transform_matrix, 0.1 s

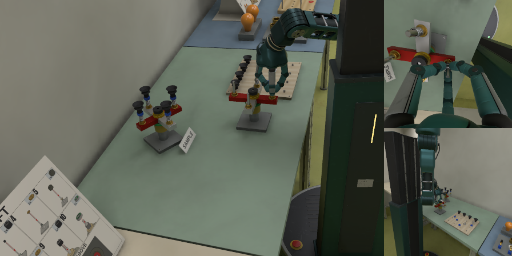R -23 276 136, 0 0 -100, -54 -84 0, 8, tips 0 -13 152, 10 6 152, -11 6 152. Base. Camera -1213 316 877, 79 15 -59, 10 -99 -12
matrix: 0.844 -0.536 -0.004 -0.023 -0.536 -0.844 0.000 0.276 -0.003 0.003 -1.000 0.136; gripper: 0.008; thumb: 0.000 -0.013 0.152; index: 0.010 0.006 0.152; middle: -0.011 0.006 0.152
base: 0.000 0.000 0.000

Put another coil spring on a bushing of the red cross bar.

matrix: 0.858 -0.513 -0.004 -0.023 -0.513 -0.858 0.000 0.276 -0.003 0.003 -1.000 0.136; gripper: 0.000; thumb: 0.000 -0.012 0.152; index: 0.009 0.006 0.152; middle: -0.010 0.006 0.152
